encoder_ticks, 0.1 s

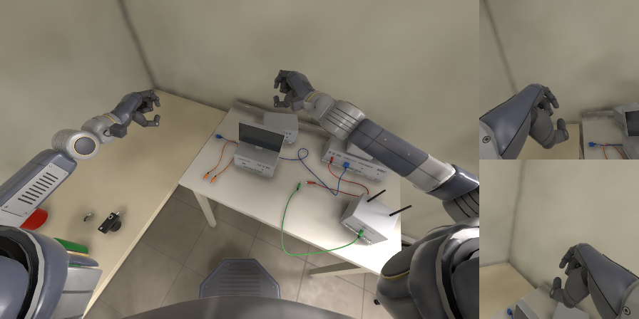R joints 57 70 -89 105 20 -29 79, 600 -105 410, 49 52 -70, 82 -1 57, 10, tips 17 29 106, 17 65 108, 6 43 74, -9 41 66, -21 39 60. L joints 84 68 -95 104 82 -14 10, 559 254 372, 50 -50 -71, -82 -1 -57, 12, tips 17 -28 107, 18 -66 108, 6 -43 74, -10 -40 66, -21 -39 60. Torso joints 778. Base. Head 0 56. Camera 105 2 777, 56 0 -83, 0 -100 0
2695,2845,1035,3246,2275,1719,2943,10,17,29,106,17,65,108,6,43,74,-9,41,66,-21,39,60,3005,2824,968,3228,2981,1892,2163,12,17,-28,107,18,-66,108,6,-43,74,-10,-40,66,-21,-39,60,778,0,0,2048,2049,2685

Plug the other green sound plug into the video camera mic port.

2695,2845,1036,3246,2275,1718,2943,10,17,29,106,18,65,107,6,43,75,-10,41,66,-21,39,60,3006,2824,967,3228,2984,1893,2161,12,17,-28,106,18,-66,108,6,-43,74,-10,-40,66,-21,-39,60,778,0,0,2048,2049,2685
